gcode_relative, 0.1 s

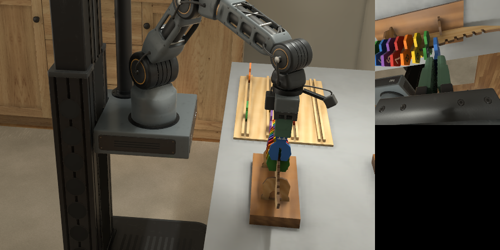R 421 -377 218, -1 0 -100, -4 -100 0, 6. Base. Camera 299 -1675 888, -7 89 -46, 100 9 2

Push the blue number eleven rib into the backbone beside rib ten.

G91 G1 X0.1 Y-0.1 Z-7.1 A0.0 B0.0 C0.0 S0.2
